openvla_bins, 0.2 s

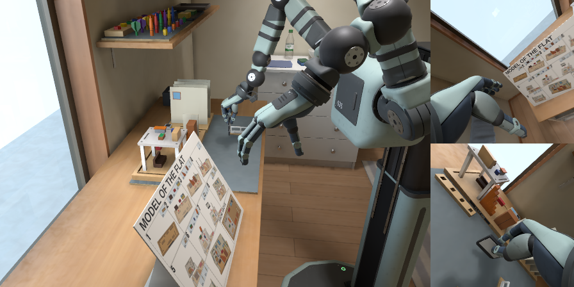R 56 -89 1409, 2 89 46, -99 -5 12, 0, tips 13 32 105, 14 46 106, 5 37 55, -8 35 49. L 98 16 619, 1 89 46, 99 -6 8, 81, tips 13 10 103, 18 -89 104, 3 -89 105, -11 -90 102. Base. Camera 1458, -1 -89 -46

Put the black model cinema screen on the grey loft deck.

100 120 108 128 127 127 0 128 128 128 128 128 128 128 128 128 128 128 128 128 128 128 128 128 128 255 128 128 128 128 128 128 128 128 128 128 128 128 128 128 128
